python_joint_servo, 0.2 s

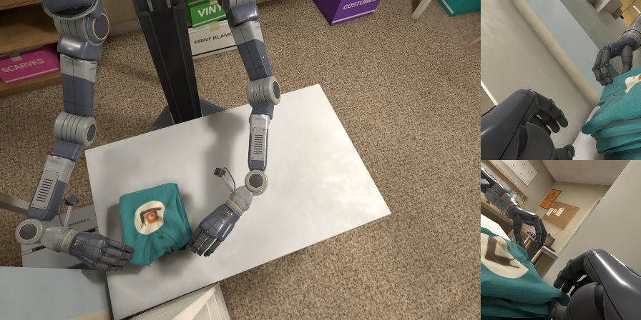R joints 37 51 -14 33 93 -84 -97, 633 -297 73, 40 58 -71, 40 58 71, 18, tips 16 32 123, 21 64 124, 4 66 124, -12 63 122, -28 65 110. L joints 3 51 -42 39 117 -38 -90, 675 -99 82, 34 -62 -71, -34 62 -71, 25, tips 15 -27 124, 21 -67 125, 4 -68 125, -12 -67 121, -27 -70 109. Torso joints 546. Base. Camera 787 -48 922, -34 16 -92, 33 94 4
right.servo_j([0.647, 0.884, -0.242, 0.570, 1.630, -1.471, -1.686])
right.gripper.move(0.018)
right.move_thumb(0.016, 0.032, 0.123)
right.move_index(0.021, 0.064, 0.124)
right.move_middle(0.004, 0.066, 0.124)
right.move_ring(-0.012, 0.063, 0.122)
right.move_little(-0.028, 0.065, 0.110)
left.servo_j([0.046, 0.897, -0.735, 0.689, 2.044, -0.670, -1.577])
left.gripper.move(0.025)
left.move_thumb(0.015, -0.027, 0.124)
left.move_index(0.021, -0.067, 0.125)
left.move_middle(0.004, -0.068, 0.125)
left.move_ring(-0.012, -0.067, 0.121)
left.move_little(-0.027, -0.070, 0.109)
torso.move(0.546)
base.move(0.000, 0.000, 0.000)

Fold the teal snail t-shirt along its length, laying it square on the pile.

right.servo_j([0.650, 0.883, -0.242, 0.567, 1.630, -1.473, -1.690])
right.gripper.move(0.010)
right.move_thumb(0.016, 0.042, 0.120)
right.move_index(0.021, 0.059, 0.124)
right.move_middle(0.004, 0.063, 0.124)
right.move_ring(-0.012, 0.061, 0.122)
right.move_little(-0.028, 0.063, 0.110)
left.move_thumb(0.014, -0.027, 0.124)
left.move_index(0.021, -0.066, 0.125)
